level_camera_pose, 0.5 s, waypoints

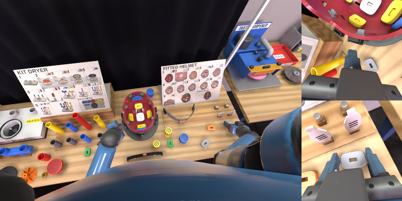R 530 936 339, 4 76 64, 100 0 -7, 62. L -183 815 281, -5 83 56, 47 51 -72, 0. Base. Head -8 61. Camera 964, 0 88 48, 100 0 0
R633734335504576564600500493062 L454704320495583556547551428000 B500500500 E500500

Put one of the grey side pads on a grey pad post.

R631730334504576564600500493049 L453707320495583555546551428000
